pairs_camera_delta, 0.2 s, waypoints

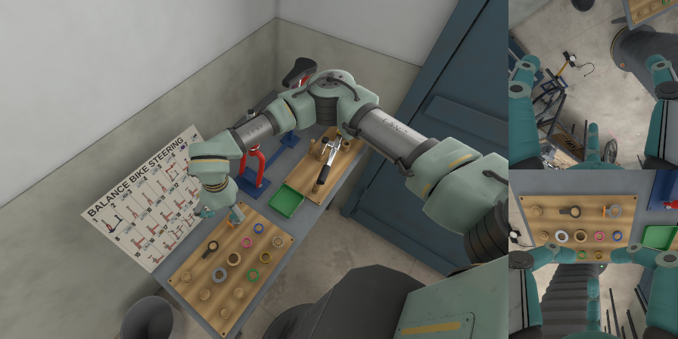R -83 114 713, 3 57 82, 93 -31 18, 48, tips 0 -32 133, 28 16 133, -28 16 133. L -296 307 169, 3 57 82, 57 -69 45, 142, tips 0 82 147, 71 -41 147, -71 -41 147. Base. Camera 897, -3 -56 -82

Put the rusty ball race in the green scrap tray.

R: position x=+10 y=-64 z=-23 rotation rx=+0.0 ry=+0.2 rz=-0.1 grip=-1 thumb thumb_x=+0 thumb_y=+0 thumb_z=+0 index index_x=+0 index_y=+0 index_z=+0 middle middle_x=+0 middle_y=+0 middle_z=+0 | L: position x=+0 y=+0 z=+0 rotation rx=-0.1 ry=-0.1 rz=+0.0 | base forward=+0 left=+0 turn_left=+0.0
